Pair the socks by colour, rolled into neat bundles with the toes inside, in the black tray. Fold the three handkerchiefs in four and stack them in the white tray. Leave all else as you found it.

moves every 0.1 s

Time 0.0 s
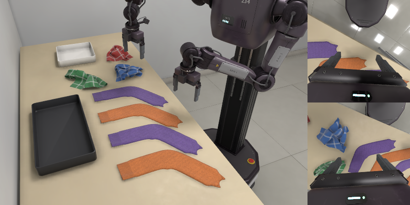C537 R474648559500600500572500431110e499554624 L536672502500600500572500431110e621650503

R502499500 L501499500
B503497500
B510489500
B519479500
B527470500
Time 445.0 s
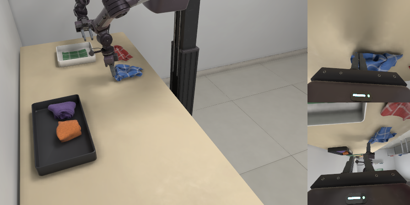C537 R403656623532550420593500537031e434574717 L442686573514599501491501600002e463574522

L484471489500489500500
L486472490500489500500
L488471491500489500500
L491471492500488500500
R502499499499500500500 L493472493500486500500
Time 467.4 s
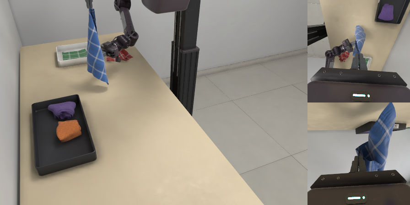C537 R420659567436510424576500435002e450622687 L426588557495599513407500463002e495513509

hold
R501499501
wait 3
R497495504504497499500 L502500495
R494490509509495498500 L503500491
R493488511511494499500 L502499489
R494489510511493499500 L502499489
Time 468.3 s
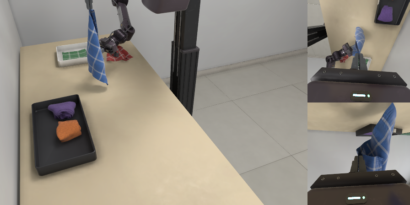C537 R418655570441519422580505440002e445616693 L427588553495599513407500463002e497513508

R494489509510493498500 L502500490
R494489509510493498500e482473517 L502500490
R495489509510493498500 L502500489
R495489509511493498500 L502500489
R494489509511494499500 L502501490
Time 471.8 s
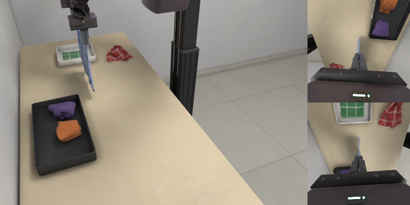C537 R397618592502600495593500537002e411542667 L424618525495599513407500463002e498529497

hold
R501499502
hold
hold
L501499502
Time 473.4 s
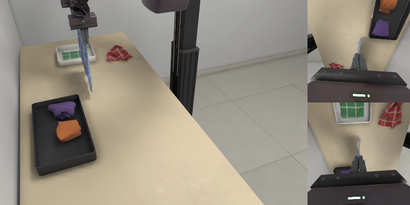C537 R397618592502600495593500537002e411542667 L424618526495599513407500463002e498529497

hold
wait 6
R501501501 L501501501
R501511501e500499496 L501511501
R503522501e501496496 L502521501
R510521504e500500501 L510521504
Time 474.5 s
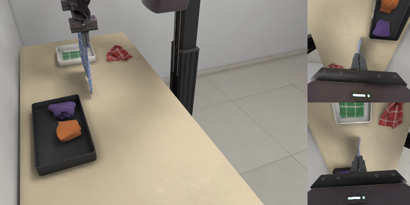C537 R398623592502600495593500537002e412541666 L424623526495599513407500463002e497531496

R519515508e499505507 L519516508e507514491
R527511512 L527512512e513517488
R531510513 L531510513
R528512511 L528511511
R522515509 L522514509
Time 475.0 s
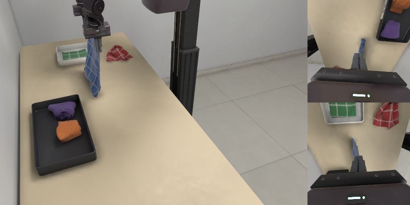C537 R411631597501600495593500537002e411544672 L438631531495599513407500463002e504537491

R517517508 L518517508
R516517507 L516518507
R517517508 L516517507
R517517508 L517517507
R517518507 L517518508
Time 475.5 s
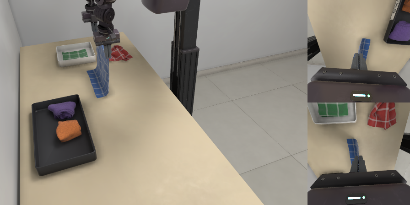C537 R420641601502600495593500537002e411550674 L446641534495599513407500463002e507543488

R517518507e499508499 L517518507e503515496
R517519507e499508499 L517518506e505517495
R517518507 L517518507e506517495
R518518508 L518518508e504516497
R519518509 L519518509e505515497
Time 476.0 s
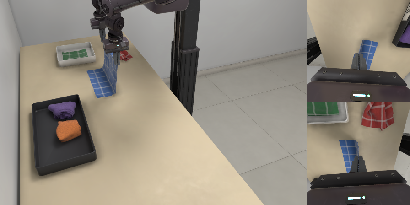C537 R429651604502600495593500537002e410555674 L456651538495599513407500463002e511551486

R520519509 L520518509e504512498
R520519509 L520519509e505515498
R520519509 L520519508e506516498
R521519509 L521519508
R521518508 L521518509
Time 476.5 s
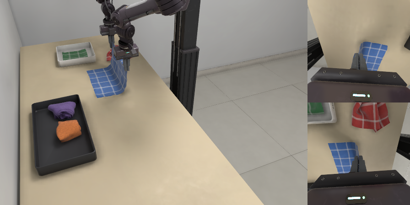C537 R440662609502600495593500537002e410562673 L467662542495599513407500463002e514559485

R521518509 L521518509
R521517509 L521517509e506512499
R521516509 L521515509e510516500
R521515509 L521514509
R521514509 L521514509
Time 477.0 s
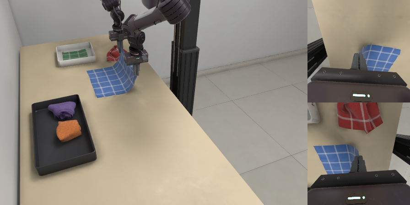C537 R451672613502600495593500537002e411571671 L478672547495599513407500463002e519566485

R521513509 L521513509e511513501
R522512509 L522513509
R522512509e502511493 L522512509
R521512509 L522512509
R521511509 L521511509e513510501
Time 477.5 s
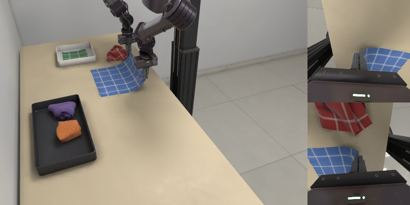C537 R463679618502600495593500537002e412578668 L490679552495599513407500463002e524571485

R520509509 L520509509
R513505506 L513505506
hold
hold
hold
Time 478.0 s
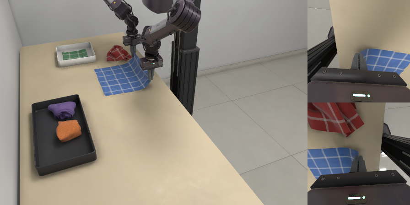C537 R468682620502600495593500537002e413582667 L495682554495599513407500463002e528574485

R500500501
hold
R501500502 L501500502
hold
R500500501 L500500501
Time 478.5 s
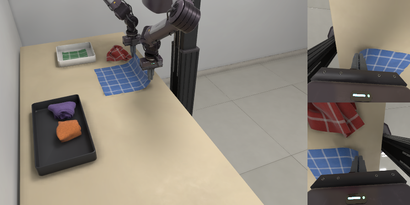C537 R468682620502600495593500537002e413582667 L495682554495599513407500463002e528574486

hold
hold
R495492499501500499500 L495491499500500499500
R490484498501500497500 L490483498501500498500
R487482497501500496500 L487482497501500496500
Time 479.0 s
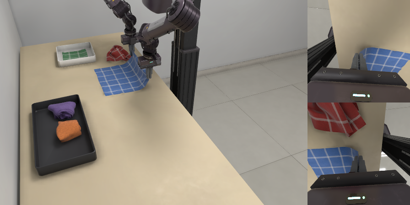C537 R466679619504600496593498537002e412579668 L492678553497599514407502463002e527573485

R486484497501500496500 L486484497501500496500
R485487496501500496500 L485487496501500496500
R485490496502500496500 L485491496502500496500
R484493496502500496500 L484494496502500495500
R482495496502500495500e499489504 L482495495502500495500
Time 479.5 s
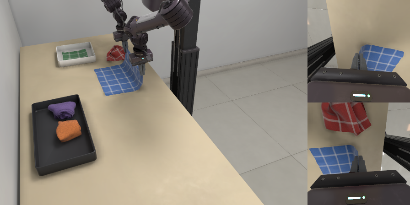C537 R458673617511599499593490537002e411572673 L485672551504599517408510463002e520571485

R481497495502500494500e499490502 L481496495502500494500
R480497495502500494500 L480497495502500493500
R480498496502500494500 L480497496502500494500
R480499496503500493500 L480498496502500494500
R480500495503500493500 L480500495502500494500
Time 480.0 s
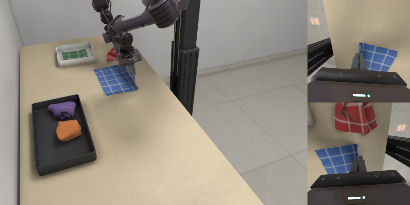C537 R446671614524597504590476536002e411568673 L472671547517596521410523464002e508570487

R480502495502500494500 L480503495503500494500e474500508
R480506495502500495500 L480506495503500494500
R480509495502500494500 L480508495502500494500
R482510496503500494500 L482509496502500494500
R483510497503500494500 L483510497502499494500
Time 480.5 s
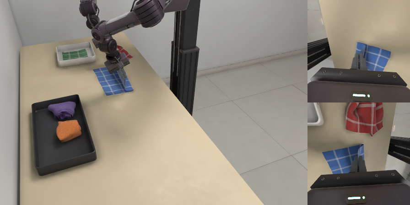C537 R435674611534594508587465535002e410570667 L462674545527593525413535465002e495572492

R485511496502500495500 L484511496502499495500
R486511497502500495500 L486511496502500495500
R487511498502500495500 L488511497502500495500
R488512497502500496500 L488512497501500496500
R489513497502500496500 L489513497501500496500
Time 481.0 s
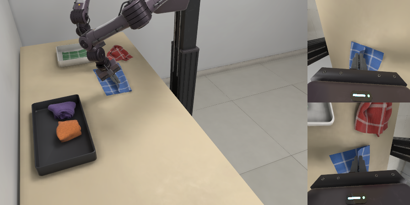C537 R426681608545589512583454533002e411574658 L452681542537588530418546466002e484576500

R490513498502500496500 L491513498502500496500
R495508500 L494507499501500497500
R499502501
L502499501
hold
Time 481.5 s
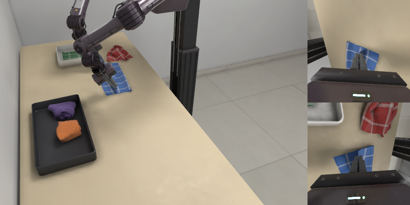C537 R423685608548587514581450532002e412577652 L449685541541586531420550467002e479579505

R501499500500500499500
hold
L501500500
L502500500
hold
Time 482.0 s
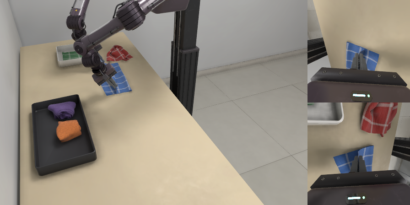C537 R423685607549586514580450532002e413577652 L450685541541586531420550467002e479579505

hold
hold
hold
R505492502499499503500e497491505 L506492501499500502500
R509484502498499505500 L512484503498500505500
